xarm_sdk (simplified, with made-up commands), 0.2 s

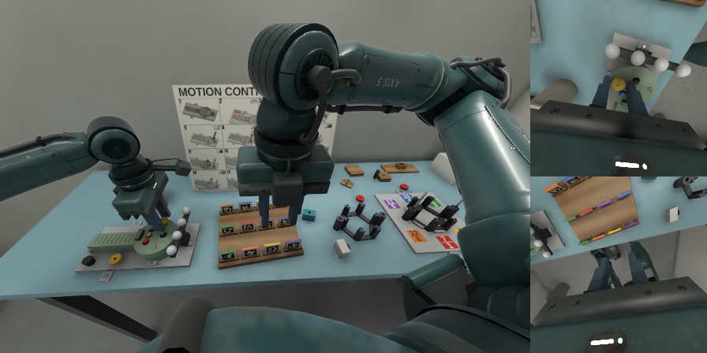R 274 -107 177, 0 0 -100, -28 -96 0, 33. L 433 118 65, 0 0 -100, -97 25 0, 29. Base. Head -19 40. Camera 110 -27 416, 72 -25 -64, -32 -95 0
right.set_servo_cartesian([274.2, -107.1, 177.2, -179.9, 0.1, -16.1])
right.set_gripper_position(257)
left.set_servo_cartesian([433.3, 117.5, 65.5, -180.0, 0.0, -104.5])
left.set_gripper_position(220)
base.move(0.0, 0.0, 0.0)
head.move(-18.8, 40.1)

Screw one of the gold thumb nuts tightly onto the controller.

right.set_servo_cartesian([274.3, -107.2, 177.2, -180.0, 0.1, -16.1])
left.set_servo_cartesian([433.4, 117.4, 65.7, -180.0, 0.0, -77.5])
base.move(0.0, 0.1, 0.0)
